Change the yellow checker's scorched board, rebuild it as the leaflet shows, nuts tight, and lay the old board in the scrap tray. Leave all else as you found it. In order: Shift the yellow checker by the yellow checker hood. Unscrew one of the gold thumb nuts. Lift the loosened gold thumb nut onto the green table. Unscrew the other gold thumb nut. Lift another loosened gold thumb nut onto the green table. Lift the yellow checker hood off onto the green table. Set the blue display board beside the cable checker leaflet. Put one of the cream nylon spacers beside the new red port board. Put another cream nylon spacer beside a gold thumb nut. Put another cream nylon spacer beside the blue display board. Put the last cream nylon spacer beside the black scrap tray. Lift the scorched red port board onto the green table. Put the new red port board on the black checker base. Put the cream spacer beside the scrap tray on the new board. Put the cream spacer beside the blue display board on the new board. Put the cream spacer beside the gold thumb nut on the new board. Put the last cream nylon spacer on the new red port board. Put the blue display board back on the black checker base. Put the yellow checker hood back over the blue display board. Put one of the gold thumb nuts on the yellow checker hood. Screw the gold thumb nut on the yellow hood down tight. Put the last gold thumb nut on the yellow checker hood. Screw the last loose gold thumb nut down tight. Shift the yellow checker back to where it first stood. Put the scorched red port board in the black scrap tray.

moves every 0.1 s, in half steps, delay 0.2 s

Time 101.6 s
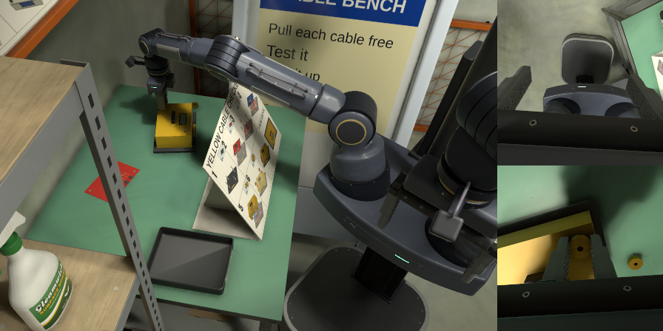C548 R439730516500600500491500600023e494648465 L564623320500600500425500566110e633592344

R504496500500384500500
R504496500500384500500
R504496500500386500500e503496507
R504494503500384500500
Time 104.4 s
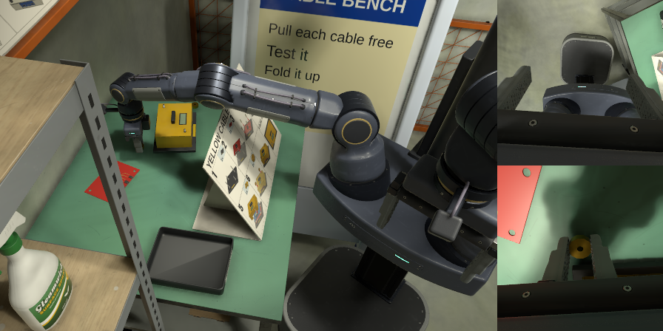C548 R423745480501600500491500600023e488657447 L563623320500600500425500566110e633592344

hold
R503498501500500500500
hold
hold
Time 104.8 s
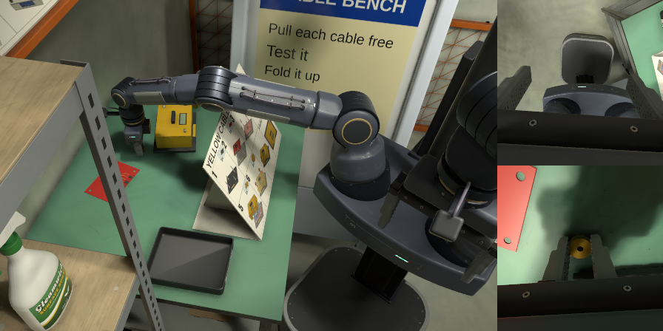C548 R423747480500600500492500600038e488658447 L564623320500600500425500566110e633592344

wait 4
R502484499
R502468499e502488490
R502452499
R505438502500500500526
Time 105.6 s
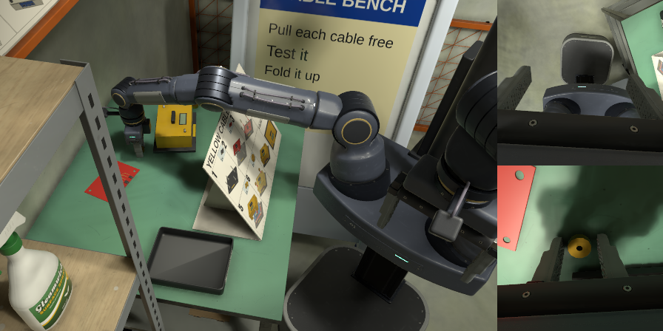C548 R423744480500600500492500600038e488656447 L563623320500600500425500566110e633592344

R517422512
R532414525
R555430545
R574458562
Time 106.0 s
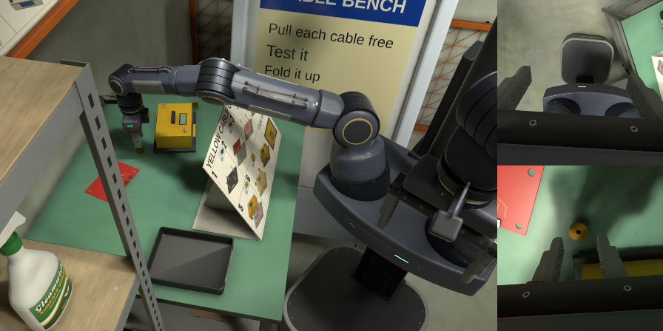C548 R426730482500600500492500600038e491645446 L563623320500600500425500566110e633592344

R584482569
R581492568e520462519
R570496558
R552496544
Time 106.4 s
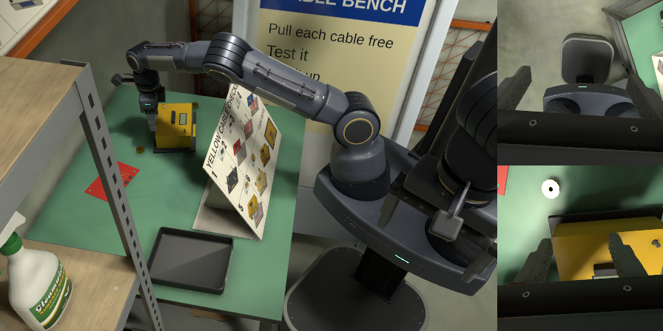C548 R442725496500600500492500600064e496633449 L564623320500600500425500566110e633592344

R528496522
R512498507
hold
hold
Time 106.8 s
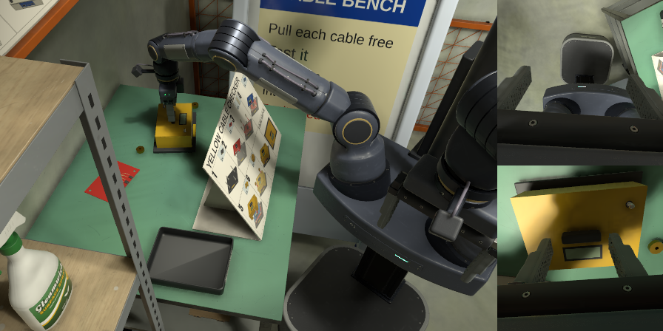C548 R448724501500600500492500600064e498630451 L564623320500600500425500566110e633592344

R503510501
R503524501
R503530501
R503526501
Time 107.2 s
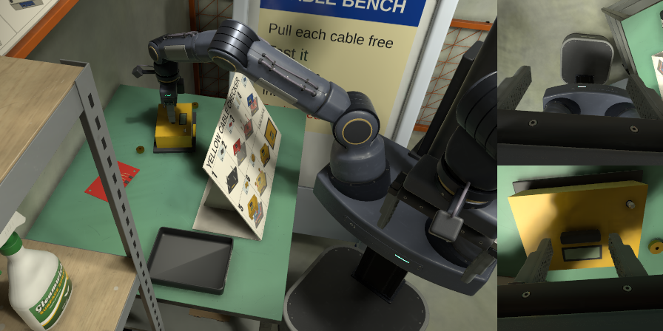C548 R448727502500600500492500600064e497632452 L564623320500600500425500566110e633592344

R503512501
hold
hold
R503498501500500500460
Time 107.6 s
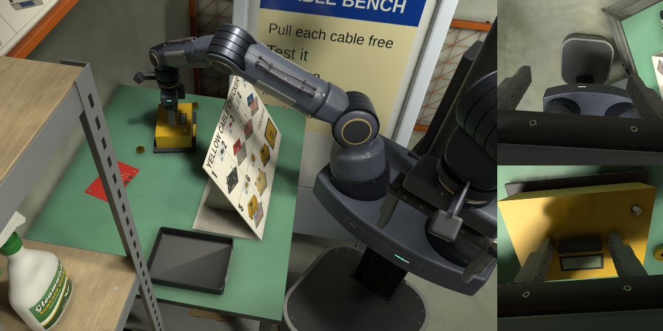C548 R448731502500600500492500600064e496634452 L564623320500600500425500566110e633592344

R503498501500500500460
R503498501500500500460
hold
R504498500500500500460
R504498500500500500490
R503498501500500500490
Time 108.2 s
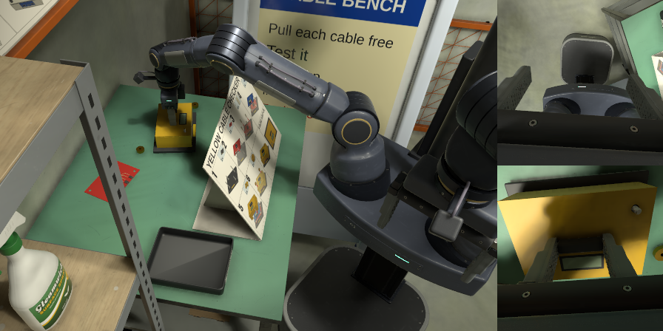C548 R449731502500600500492500600049e496634452 L564623320500600500425500566110e633592344

R502498499500500500490
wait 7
R503480501
R503462501
R503444501
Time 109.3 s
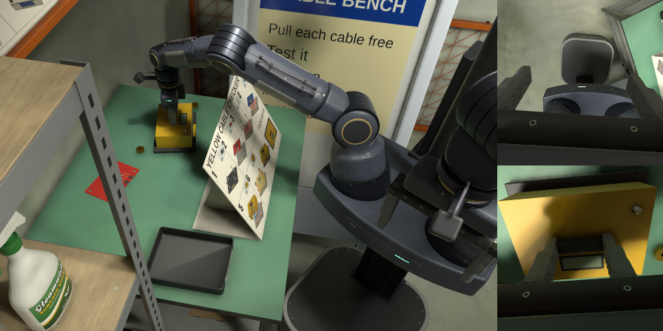C548 R449730502501600500492500600049e496633452 L563623320500600500425500566110e633592344

R502438499
R502436499
R502438495
R494448465e512476474
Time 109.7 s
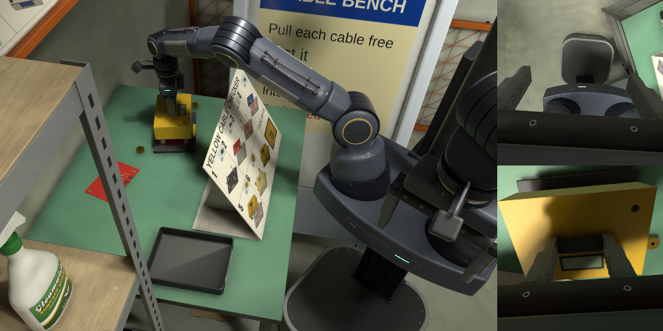C548 R449716502501600500492500600049e499627451 L564623320500600500425500566110e633592344

R487466431e510478455
R481486405e506482446
R481500399
R480508397
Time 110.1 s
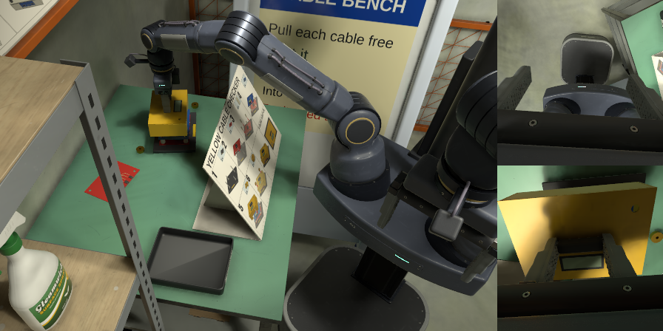C548 R446711489501600500492500600049e502622444 L564623320500600500425500566110e633592344

R479510395
R478508393
R479508395
R480508397
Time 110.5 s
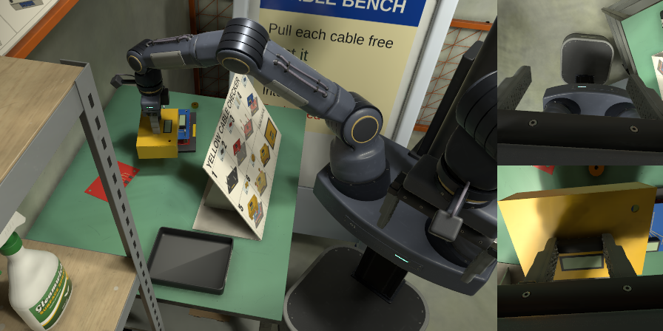C548 R441713467501600500492500600049e503621433 L563623320500600500425500566110e633592344

R479508395e498516445
R478508393
R479508395
R479508395
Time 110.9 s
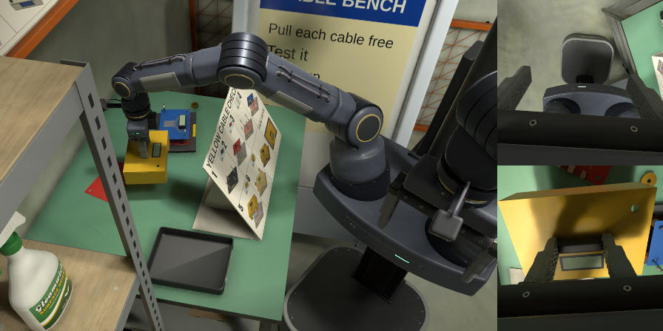C548 R435715445501600500492500600049e503624422 L564623320500600500425500566110e633592344

R479508395
R480508397
R480510397
R480522399
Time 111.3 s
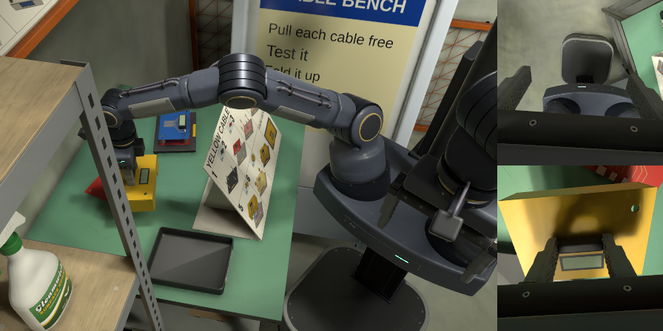C548 R430718423501600500492500600049e502629413 L564623320500600500425500566110e633592344

R481538409e487562458
R488558433e485564467
R494570459
R498550486
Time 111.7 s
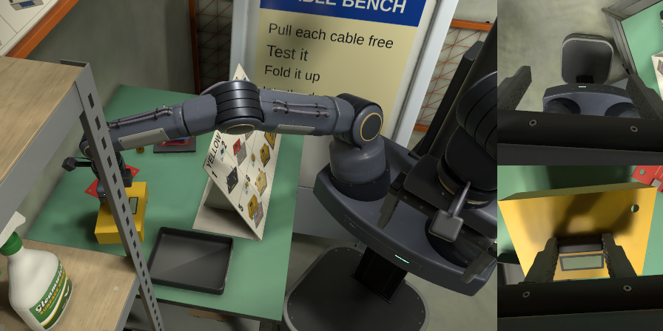C548 R426726404501600500492500600049e499640405 L563623320500600500425500566110e633592344

R502524499
R503506501
R504504500500500500515
hold
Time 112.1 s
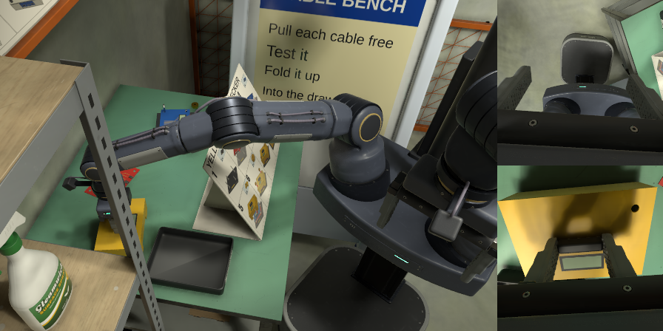C548 R426734403501600500492500600049e498645404 L564623320500600500425500566110e633592344

R503498501
hold
hold
hold
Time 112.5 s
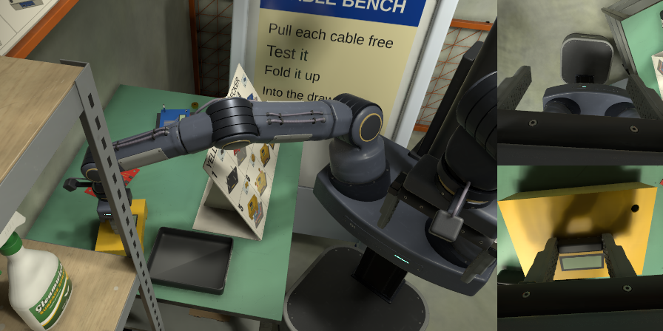C548 R426734402501600500492500600062e498645404 L564623320500600500425500566110e633592344

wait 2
R503482501
R504462505500500500504
R513446532
R521442563
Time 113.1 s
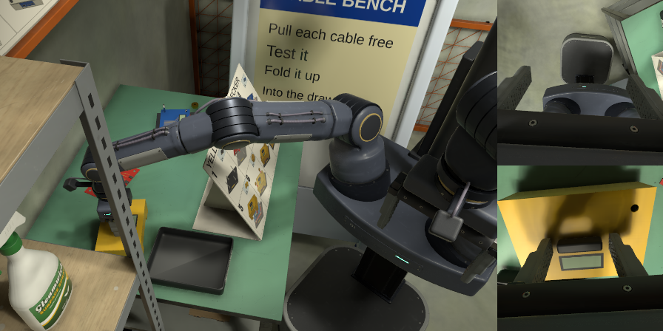C548 R426731403501600500492500600064e498643405 L563623320500600500425500566110e633592344

R528458591
R533478606
R536494613e505464538
R535498612e503472539
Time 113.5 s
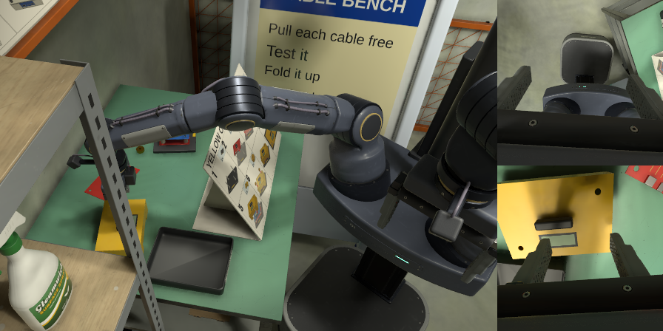C548 R431723420501600500492500600068e501631411 L564623320500600500425500566110e633592344

R535498612e501476544
R535498612e501478548
R536498613e500480551
R535498610e497486550
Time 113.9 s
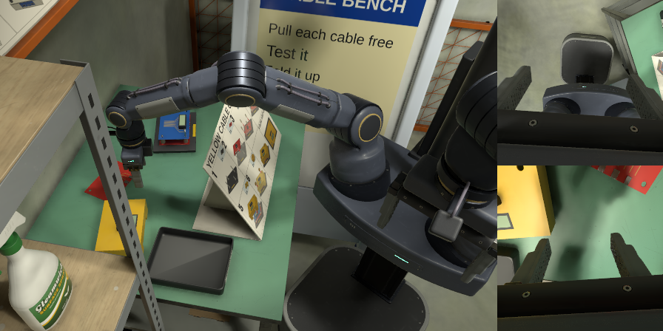C548 R437723440501600500492500600068e502625421 L563623320500600500425500566110e633593344

R535496612e498490552
R536498613e497494555
R536498613e496498557
R534498614e496502557
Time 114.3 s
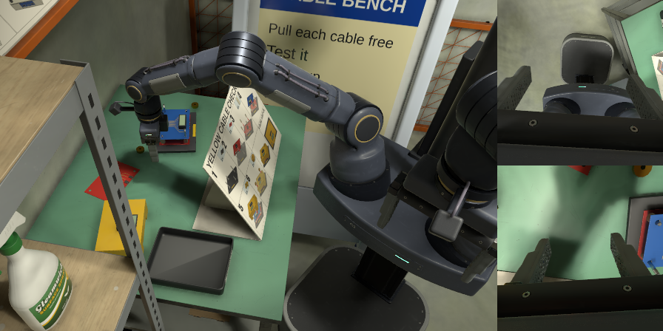C548 R444723464501600500492500600068e502623432 L564623320500600500425500566110e633592344

R534498614e496506557
R534500608e495510555
R534512604e492518557
R528524586e490526549
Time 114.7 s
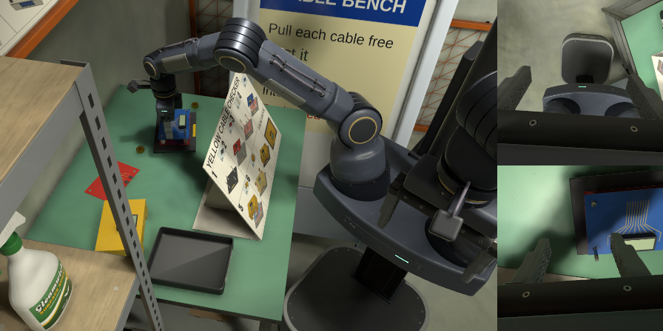C548 R452723490501600500492500600068e501624445 L564623320500600500425500566110e633592344

R520530555e489528532
R509526518501500502500
R502514499
hold
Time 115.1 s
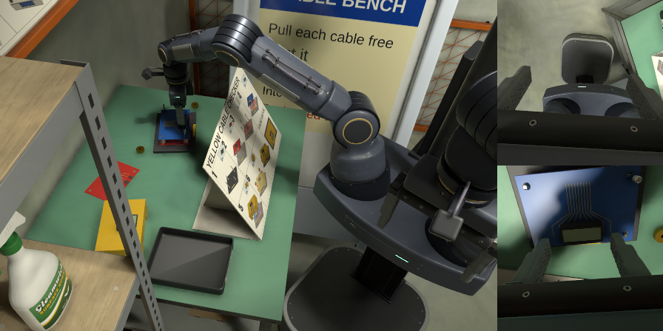C548 R455729502501600500492500600068e499629452 L563623320500600500425500566110e633593344

hold
hold
R503510501
R503522501
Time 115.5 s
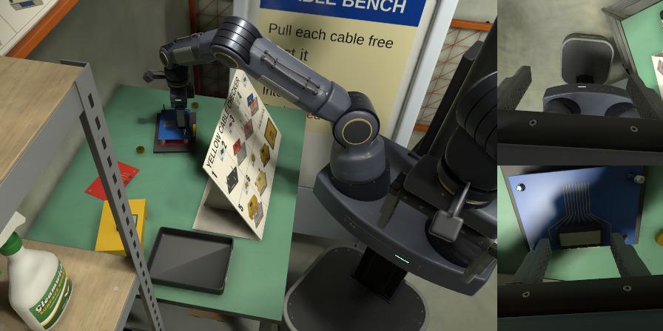C548 R455730502500600500492500600068e499629452 L564623320500600500425500566110e633592344

R503528501
R503524501
R502514499
R502504499498502501500
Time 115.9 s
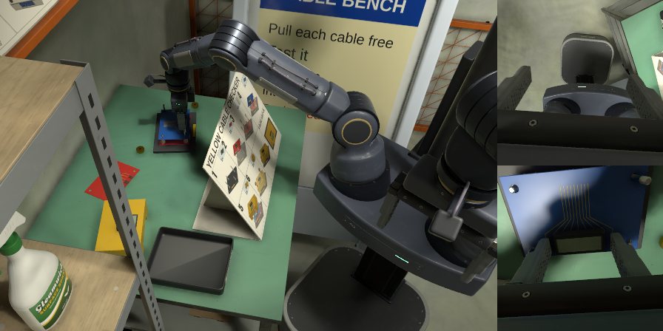C548 R455735502500600500492500600068e497632453 L563623320500600500425500566110e633592344

hold
R503496501500500500460
R503496501500500500460
R503498501500500500460
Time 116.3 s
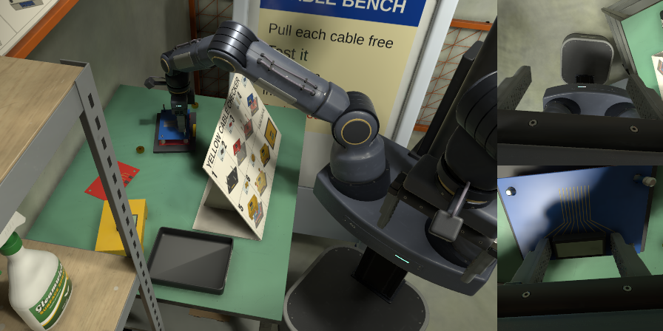C548 R455736502500600500493500600068e497632453 L564623320500600500425500566110e633592344

hold
hold
R503496501500500500460
R503496501500500500490
R503498501501500502490
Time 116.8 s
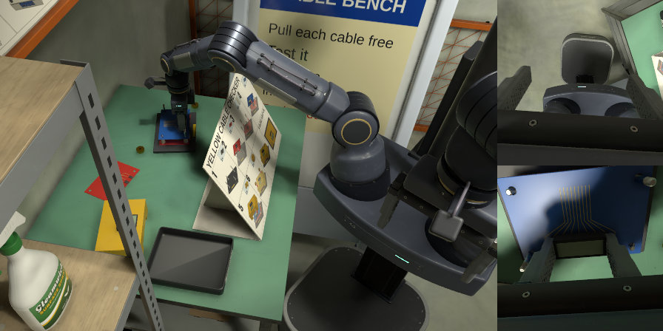C548 R455736502501600500493500600055e497633453 L564623320500600500425500566110e633592344

R503498501501500502490
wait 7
R501496502
hold
hold
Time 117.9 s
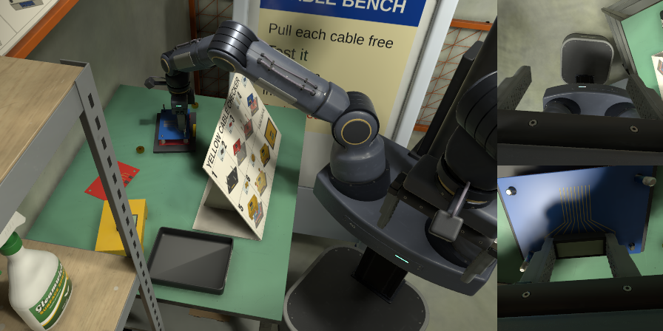C548 R455736502500600500493500600055e497632453 L564623320500600500425500566110e633592344

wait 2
Re510488522
R503498501e518480538
Re522480541
Re521486539
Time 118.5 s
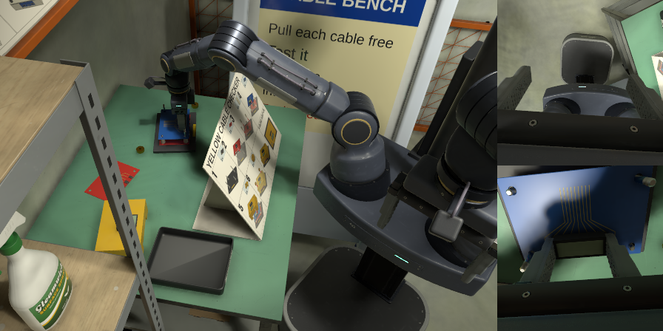C548 R455736502500600500493500600055e499630457 L564623320500600500425500566110e633592344

Re521488539
Re519490540
Re519492540
Re521494539
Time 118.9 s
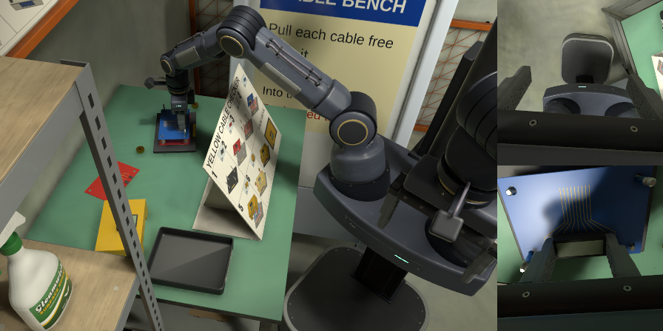C548 R455736502500600500493500600055e503627465 L563623320500600500425500566110e633592344

Re520498537
Re516498530
hold
hold
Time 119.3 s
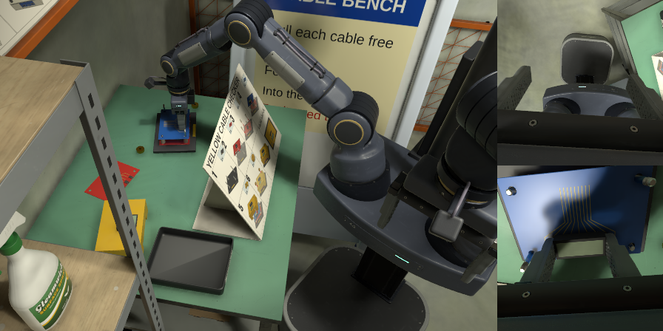C548 R455736502500600500493500600055e507626472 L564623320500600500425500566110e633593344

hold
R503478501
R503456501
R503440501
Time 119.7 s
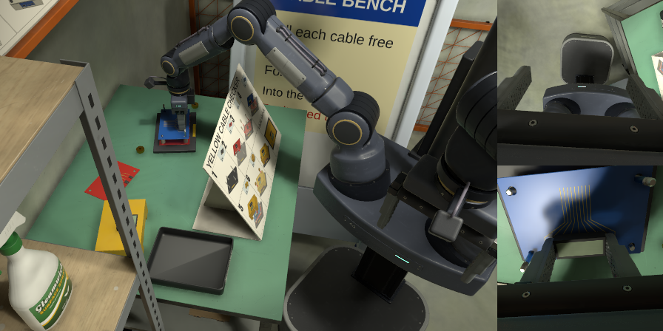C548 R455735502500600500493500600055e508626473 L563623320500600500425500566110e633592344

R503432505500496500500
R505426529500482500500
R509424551500464500500
R511430574500454500500
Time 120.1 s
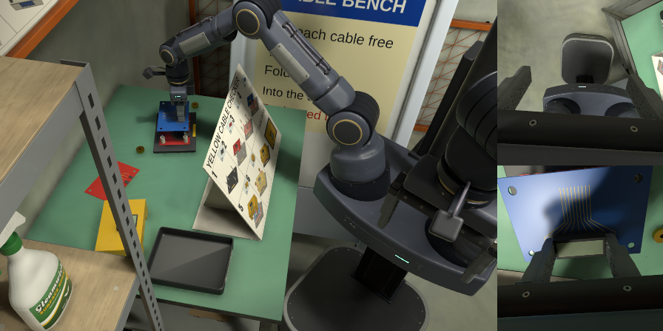C548 R455723503500600500490500600055e512619472 L564623320500600500425500566110e633592344

R514438591500452500500
R521450596500452500500
R529456594500452500500
R545466594500450500500
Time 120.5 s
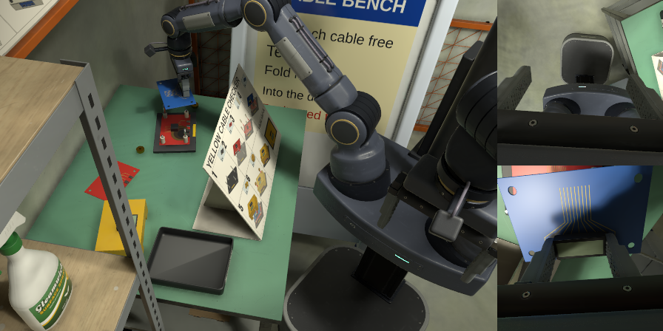C548 R458709522500600500455500589055e516620479 L564623320500600500425500566110e633592344

R561478591500450500500
R577496578500450500500
R582514561500452500500
R579544531501452502500
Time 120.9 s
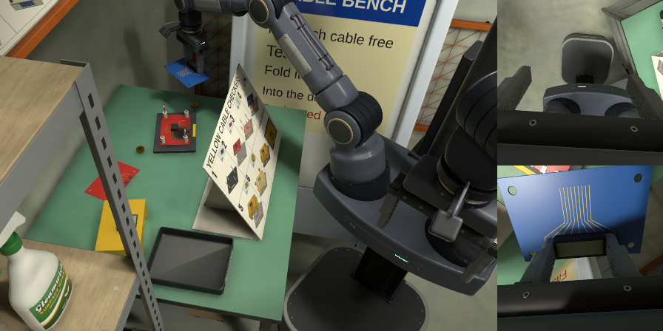C548 R468704539500600500430500571055e522622487 L564623320500600500425500566110e633592344

R568570503501452502500
R554588479500450500500
R544592466500450500500
R538596460500452500500
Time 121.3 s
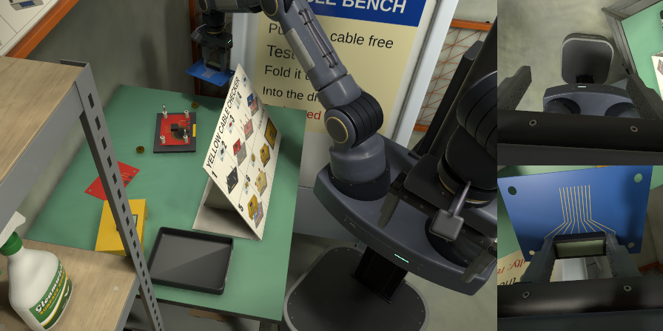C548 R484718543500600500407500538055e527620490 L564623320500600500425500566110e633593344

R535594461500454500500
R529592468500454500500
R521580479500460500500
R512554488500476500500
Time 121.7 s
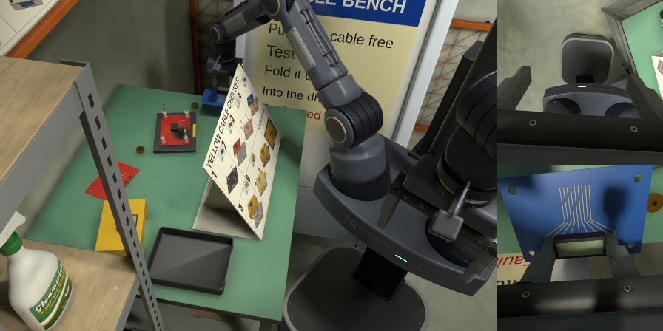C548 R491738535500600500400500504055e527624494 L564623320500600500425500566110e633593344

R506528493
R502508499
R502504499500500500513
hold
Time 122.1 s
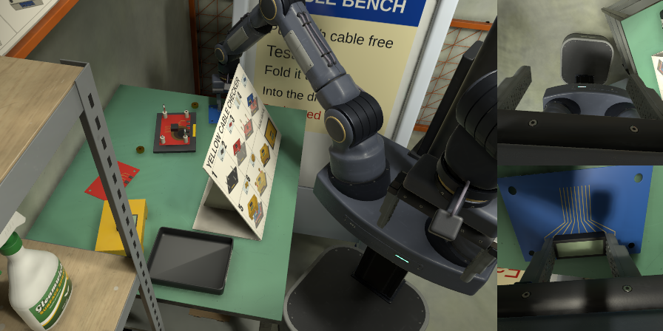C548 R492746534500600500400500493055e526628496 L564623320500600500425500566110e633592344

hold
hold
R503498501
hold
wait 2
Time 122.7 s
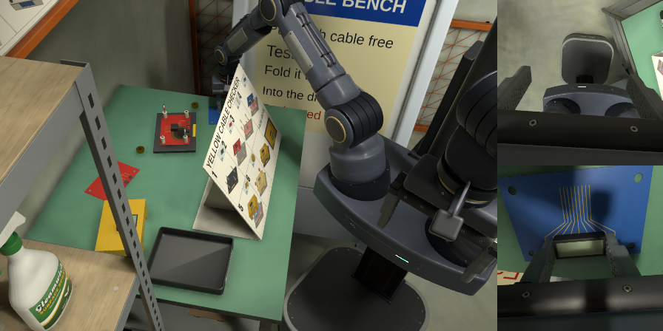C548 R492747534500600500400500493055e526628496 L564623320500600500425500566110e633592344

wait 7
R501498497
hold
R502498499
hold
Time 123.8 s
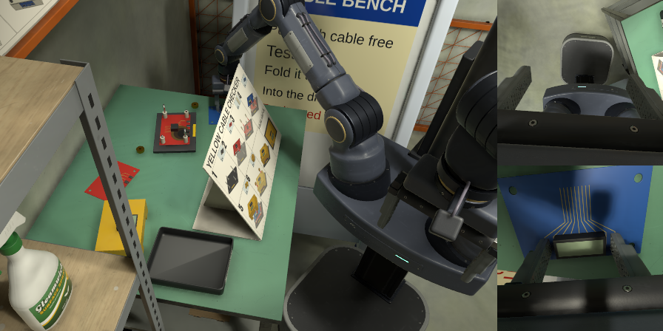C548 R492747534500600500400500493068e526628496 L564623320500600500425500566110e633592344

R503496501
R502474499
R501448497500500500460
R490422489
R478412477
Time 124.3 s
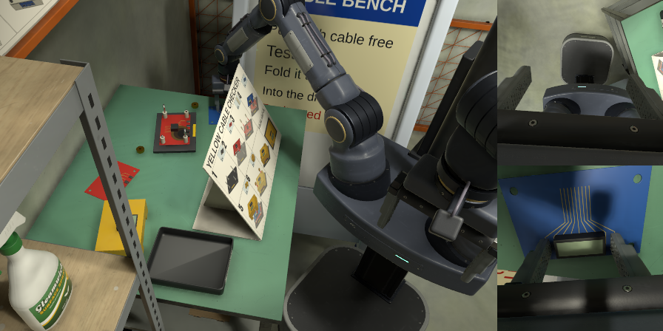C548 R492742534500600500400500493068e527625495 L564623320500600500425500566110e633592344

R455428457
R438456439500500500500
R426480429
R423492426
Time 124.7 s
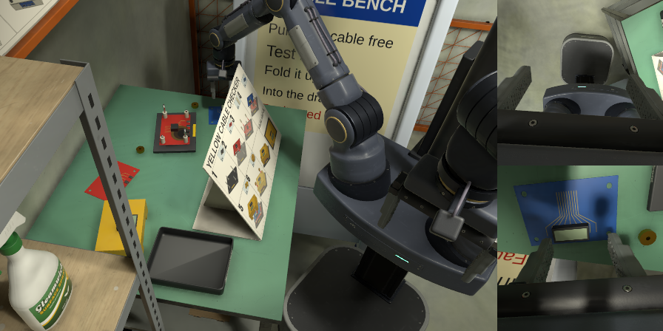C548 R483728525500600500400500493041e527617487 L564623320500600500425500566110e633592344

R422498424
R422498424
R425498425
R423500426
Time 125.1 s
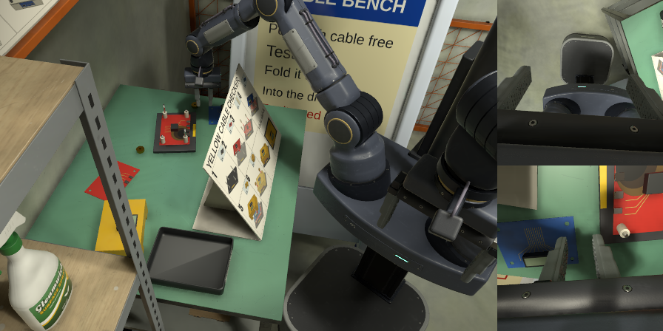C548 R468727512500600500400501493028e519618481 L563623320500600500425500566110e633592344

R423498426
R429498430
R444498443501510502500
R458498458501526502500
